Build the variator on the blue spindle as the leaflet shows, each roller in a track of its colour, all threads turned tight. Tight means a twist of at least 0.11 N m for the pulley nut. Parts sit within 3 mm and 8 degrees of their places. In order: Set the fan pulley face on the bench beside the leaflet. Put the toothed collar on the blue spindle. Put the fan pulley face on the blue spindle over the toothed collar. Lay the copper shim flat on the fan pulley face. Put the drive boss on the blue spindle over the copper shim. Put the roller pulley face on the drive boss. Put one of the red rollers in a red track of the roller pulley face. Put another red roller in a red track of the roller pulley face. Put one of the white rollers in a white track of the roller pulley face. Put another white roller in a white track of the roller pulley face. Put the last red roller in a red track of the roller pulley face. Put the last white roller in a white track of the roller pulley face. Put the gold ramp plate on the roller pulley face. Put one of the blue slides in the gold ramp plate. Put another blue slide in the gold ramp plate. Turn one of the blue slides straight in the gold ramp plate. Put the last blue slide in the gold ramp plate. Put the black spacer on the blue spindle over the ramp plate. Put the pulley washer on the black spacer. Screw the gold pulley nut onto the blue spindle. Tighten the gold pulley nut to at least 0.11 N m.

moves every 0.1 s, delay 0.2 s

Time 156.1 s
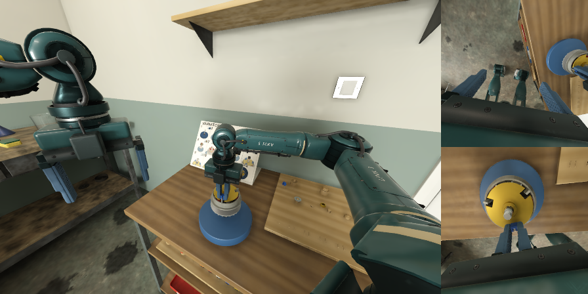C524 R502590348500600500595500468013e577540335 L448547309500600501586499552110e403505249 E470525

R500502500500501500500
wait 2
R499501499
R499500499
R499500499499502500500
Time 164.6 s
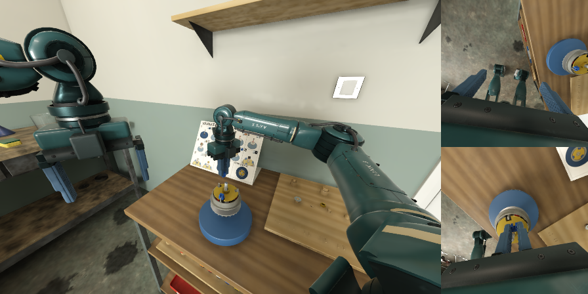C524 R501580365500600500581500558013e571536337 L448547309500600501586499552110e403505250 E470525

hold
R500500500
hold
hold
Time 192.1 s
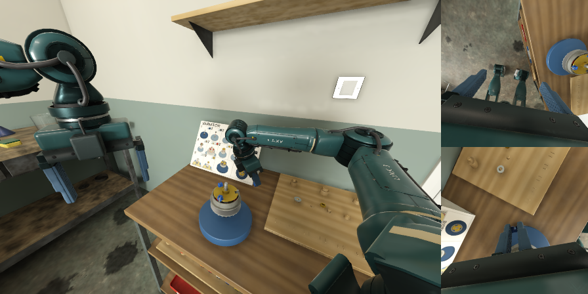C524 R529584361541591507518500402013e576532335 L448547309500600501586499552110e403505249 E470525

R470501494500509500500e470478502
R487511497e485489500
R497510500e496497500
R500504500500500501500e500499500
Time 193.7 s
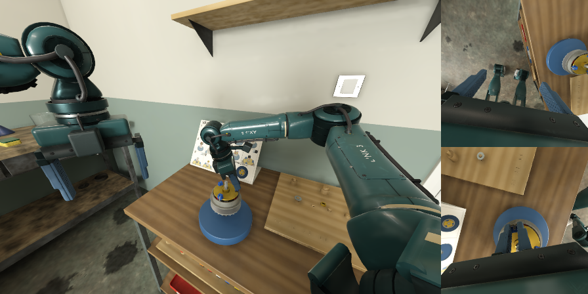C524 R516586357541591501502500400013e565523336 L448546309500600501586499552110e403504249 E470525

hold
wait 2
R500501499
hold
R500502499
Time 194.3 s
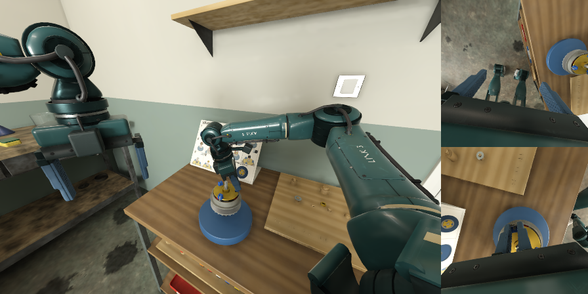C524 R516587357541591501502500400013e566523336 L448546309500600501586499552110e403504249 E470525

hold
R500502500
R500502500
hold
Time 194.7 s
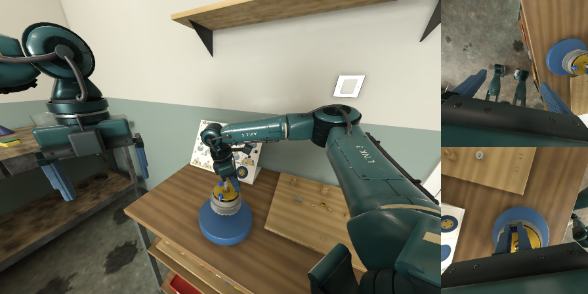C524 R516587357541591501502500400013e566524336 L448546309500600501586499552110e403504249 E470525

R501503500
hold
R501503500
hold
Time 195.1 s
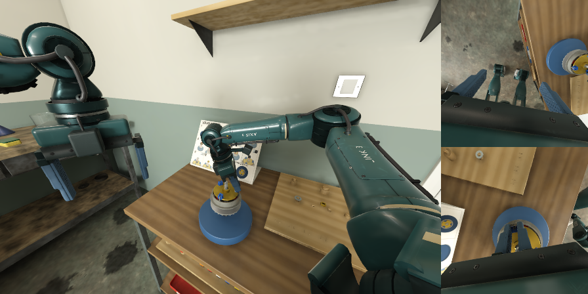C524 R516588357541591501502500400013e566524336 L448546309500600501586499552110e403504249 E470525

hold
R501501500
R501500500
R501499500
R501498500
R500498501
hold
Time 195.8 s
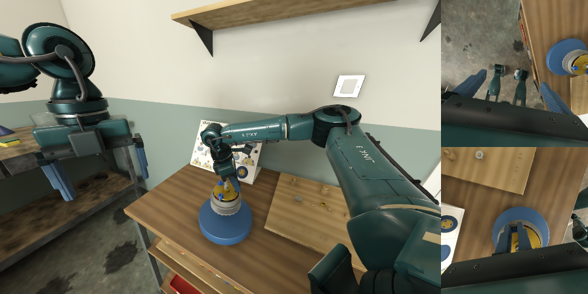C524 R516587357541591501502500400013e566524336 L448546309500600501586499552110e403504249 E470525

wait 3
R500501500
hold
R500502500
R500502500
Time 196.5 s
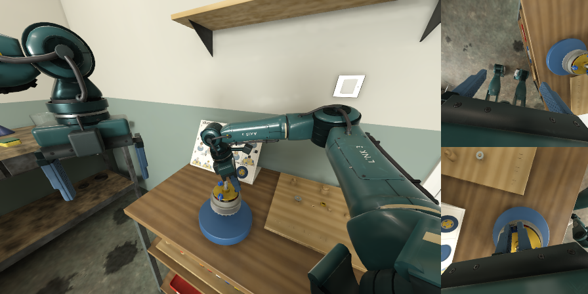C524 R516587357541591501502500400013e566524336 L448546309500600501586499552110e403504249 E470525

R500502500
R500502500
R500502500
hold
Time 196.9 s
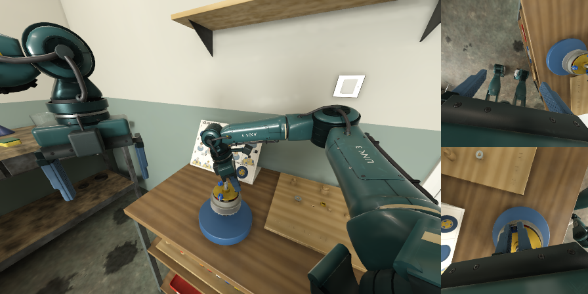C524 R516588357541591501502500400013e566524336 L448546309500600501586499552110e403504249 E470525

hold
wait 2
R499500500
hold
hold
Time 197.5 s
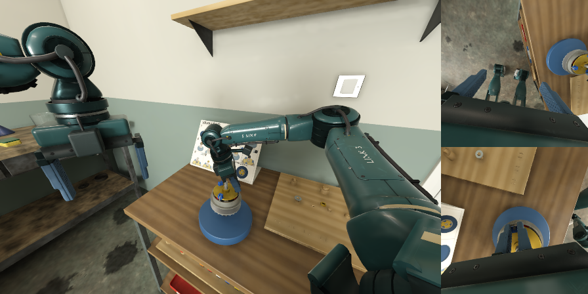C524 R516588357541591501502500400013e566524336 L448546309500600501586499552110e403504249 E470525

hold
R500500500500500500510
R500500500500500500506
hold
hold
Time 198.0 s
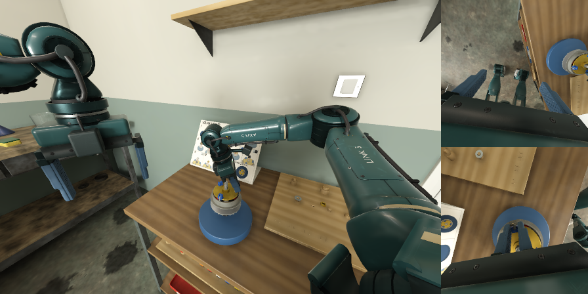C524 R516588357541591501502500400019e565524336 L448546309500600501586499552110e403504249 E470525

R501493500
R503479500
R515476502
R535486504
R551500506
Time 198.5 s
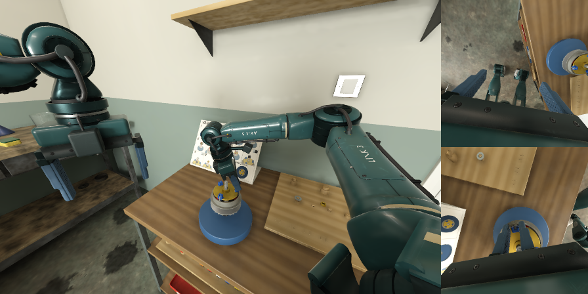C524 R516585357541591501502500400019e566523335 L448546309500600501586499552110e403504249 E470525

R557509507
R557512507499501500500e544514481
R557513507
R556513507500501500500
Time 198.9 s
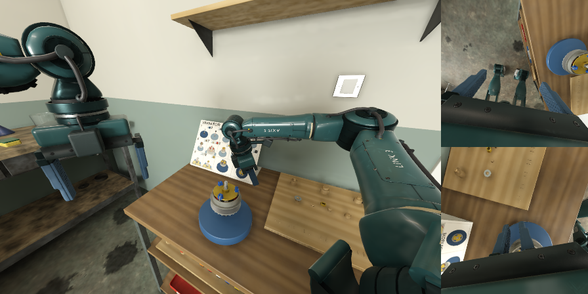C524 R534583360541591501502500400019e582526331 L448546309500600501586499552110e403504249 E470525

R556514507
R556513507
R556513507501501499500
R556513507
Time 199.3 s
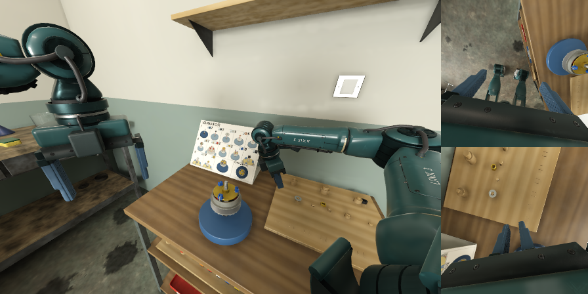C524 R558588363541591500500499400019e599533321 L448546309500600501586499552110e403504249 E470525

R556513507
R556513508
R557512508500501499500
R557512507
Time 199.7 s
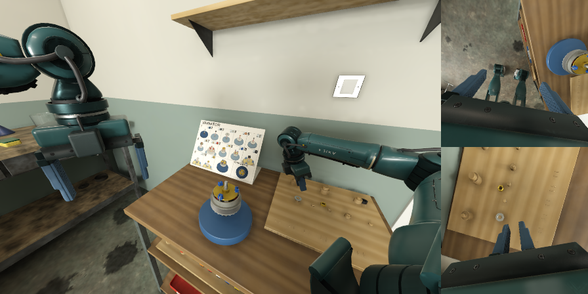C524 R582593366541591499499500400019e610542311 L448546309500600501586499552110e403504249 E470525

R557512507501501499500
R557513508
R557513508501501499500
R556513508e503506492
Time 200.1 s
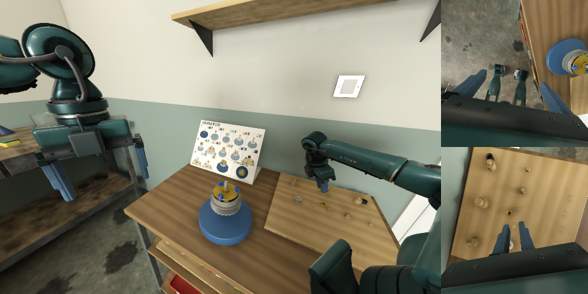C524 R605598370542591498498499400019e616548302 L448546309500600501586499552110e403504249 E470525

R557512508501501500500e501505497
R557512508501501500500
R557512508501501499500
R556513508
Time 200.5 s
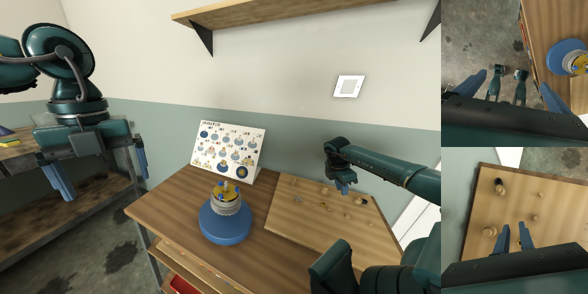C524 R629604373542591498496499400019e618550299 L448546309500600501586499552110e403504249 E470525

R556512508501501499500
R547514507
R529517506501501499500
R512515505e489500515
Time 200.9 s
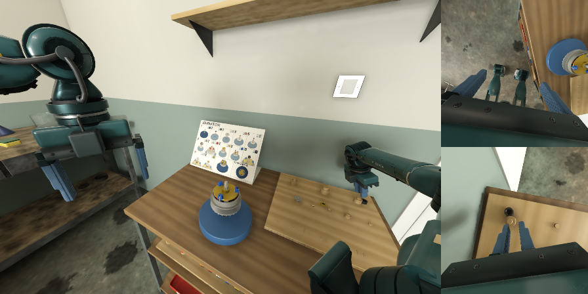C524 R652609376542591497495499400019e615548304 L448546309500600501586499552110e403504249 E470525

R503508503501500499500e495503505
Re499502500
hold
hold
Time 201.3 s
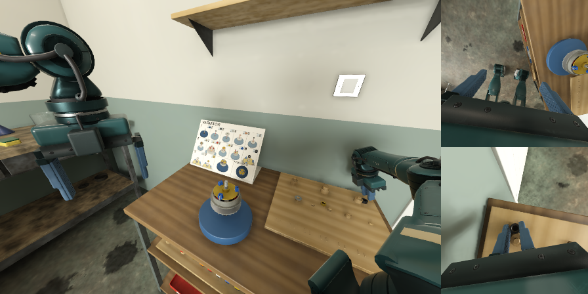C524 R660614377542591497494499400019e610546311 L448545309500600501586499552110e403504249 E470525

hold
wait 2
R500501500
R499501500
hold
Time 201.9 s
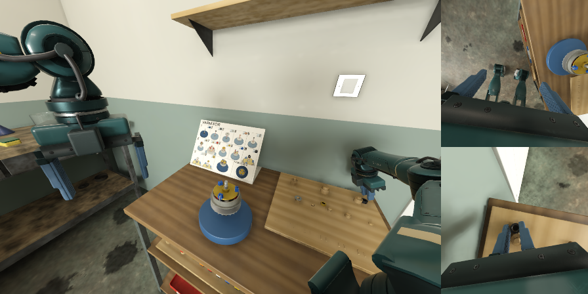C524 R660614378542591497495500400019e610546311 L448545309500600501586499552110e403504249 E470525

hold
hold
R501507501500500500513
R501514501
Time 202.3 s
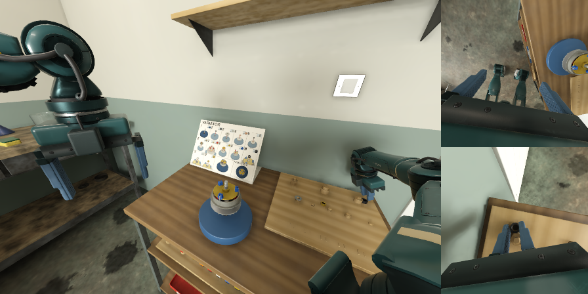C524 R660615378542591498495500400019e610546311 L448545309500600501586499552110e403504249 E470525

R501516501
R501514500
R500508500
R501503500501501500500
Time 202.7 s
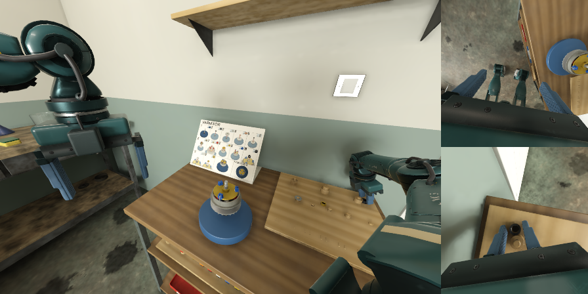C524 R660620378542591497495500400032e608546313 L448545309500600501586499552110e403504249 E470525

hold
R500500500500500500500
hold
hold
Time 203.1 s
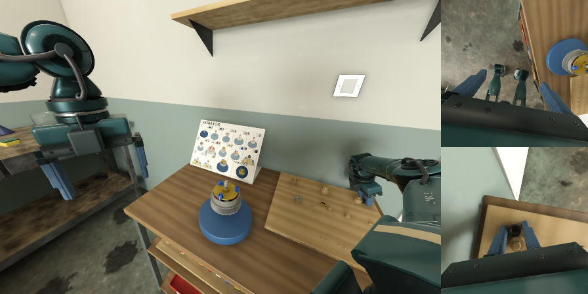C524 R660621378542591498494500400032e608547314 L448545309500600501586499552110e403504249 E470525

R500500500500500500480
hold
hold
hold
hold
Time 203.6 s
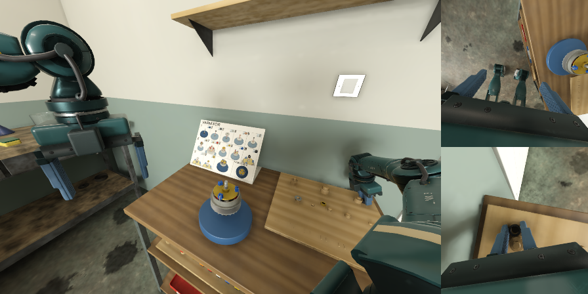C524 R660621378542591498494500400021e608547314 L448545309500600501586499552110e403504249 E470525

hold
R499493500
R499480500
R497466500500499501500
R493455499500498501500
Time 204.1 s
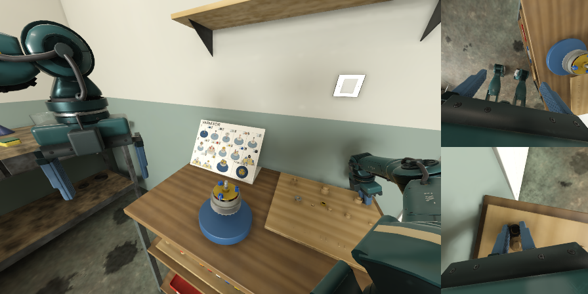C524 R660621378542591498494500400021e608547314 L448545309500600501586499552110e403504249 E470525

R482457497499495500500
R466467495499490500500e519508470
R452478493500486499500
R446485491500485499500
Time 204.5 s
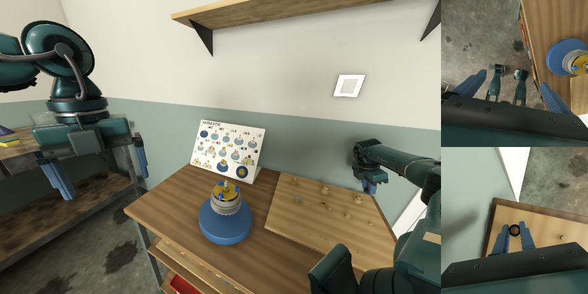C524 R657604377542591499497500400021e614547305 L448545309500600501586499552110e403504249 E470525

R444489491499485500500
R443491491499484501500
R443492491499484501500
R443492491499484501500
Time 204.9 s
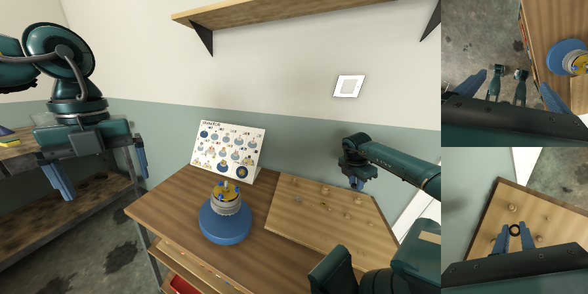C524 R634596374542590509520500402021e621551293 L448546309500600501586499552110e403504249 E470525

R443491491499484501500e500501500
R442491491499484501500e499501503
R442491491499484500500e498500506
R442491491499484500500
